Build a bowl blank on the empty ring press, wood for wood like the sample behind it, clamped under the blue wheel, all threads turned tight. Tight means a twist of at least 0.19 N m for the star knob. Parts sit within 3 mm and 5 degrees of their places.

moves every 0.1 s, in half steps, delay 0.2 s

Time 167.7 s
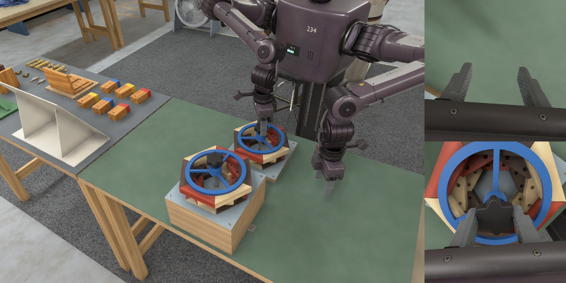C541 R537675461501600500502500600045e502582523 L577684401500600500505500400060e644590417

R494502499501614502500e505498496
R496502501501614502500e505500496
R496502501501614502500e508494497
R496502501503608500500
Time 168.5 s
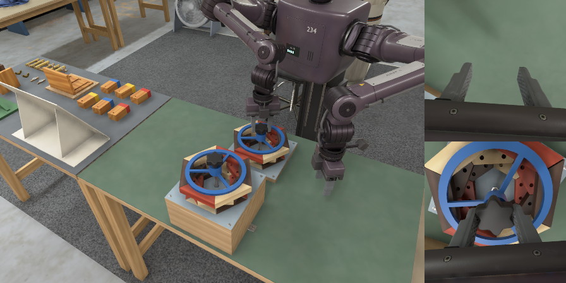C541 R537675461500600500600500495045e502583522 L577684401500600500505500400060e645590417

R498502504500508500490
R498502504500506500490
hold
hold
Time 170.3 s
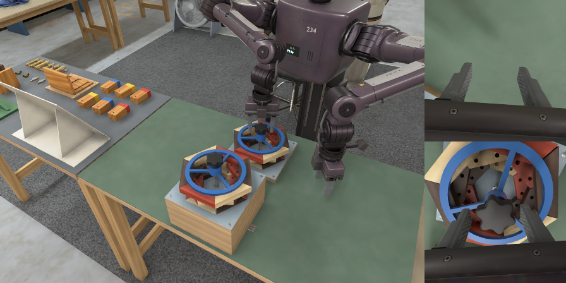C541 R537674460500600500599500483064e502583523 L577684401500600500505500400060e645590417

R482452523e497462530
R466458541e487460550
R447468563e479458571
R435482577e467472583
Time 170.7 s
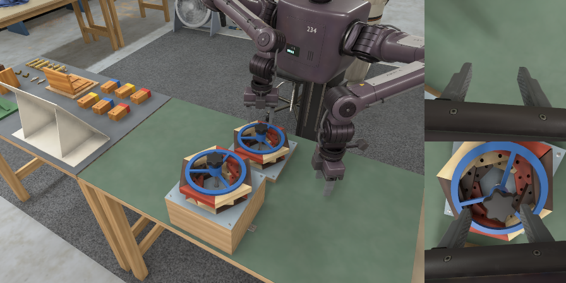C541 R535664462500600500599500483064e503575527 L577684401500600500505500400060e645590417

R430494583e462490586
R434500578e468498580
R444502565e476500568
R462502546
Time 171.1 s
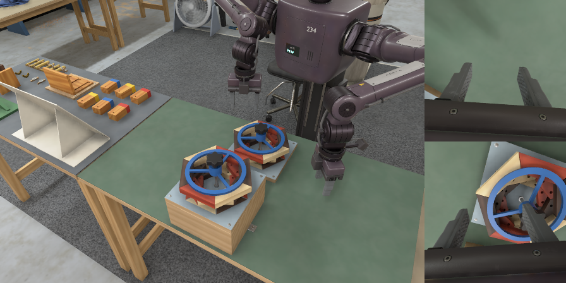C541 R521660477500600500599500483070e495570545 L577684402500600500505500400060e645590417

R479502526
R491502512
hold
hold
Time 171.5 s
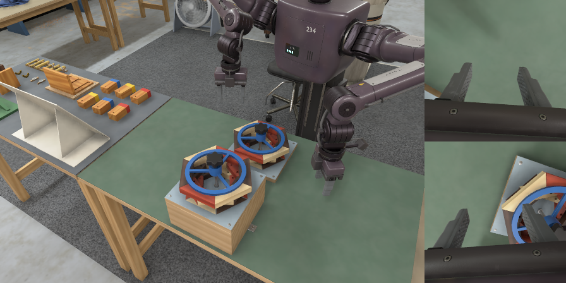C541 R512660488501600500599499483070e491570557 L577684402500600500505500400060e645590417

hold
hold
hold
hold
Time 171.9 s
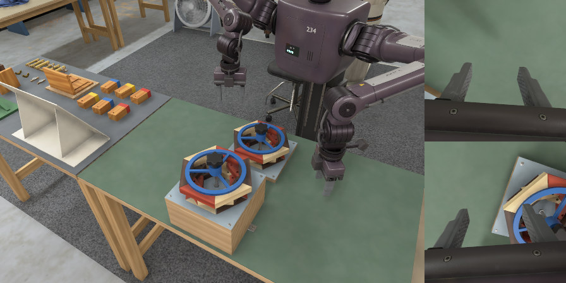C541 R511660488500600500599500483070e491570557 L577684401500600500505500400060e645590417

hold
hold
hold
hold
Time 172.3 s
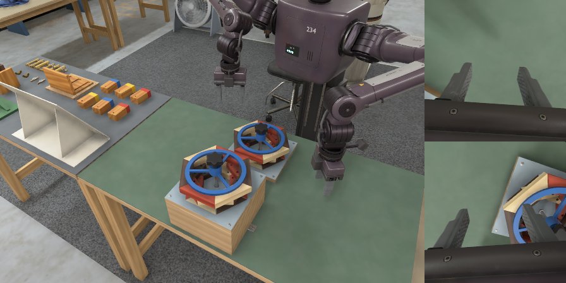C541 R511660488500600500599500483070e491570557 L577684401500600500505500400060e645590417

done
